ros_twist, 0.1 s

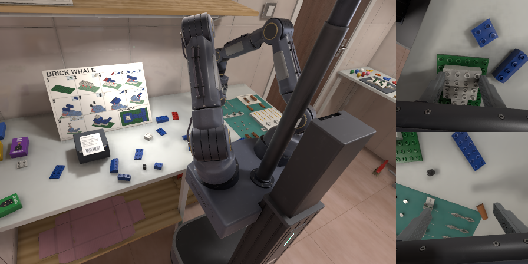R 541 -140 922, 0 0 -100, 90 43 0, 103. L 311 24 844, 0 0 -100, 90 43 0, 57. Base. Camera -347 538 1551, 64 -44 -63, -47 -87 13

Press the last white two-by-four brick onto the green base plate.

right_twist: {linear: {x: 0.000, y: 0.000, z: 0.000}, angular: {x: 0.00, y: 0.00, z: 0.00}}
right_gripper: {position: 0.103}
left_twist: {linear: {x: -0.008, y: 0.001, z: -0.015}, angular: {x: 0.00, y: 0.00, z: 0.00}}
left_gripper: {position: 0.044}
cmd_vel: {linear: {x: 0.000, y: 0.000}, angular: {z: 0.00}}
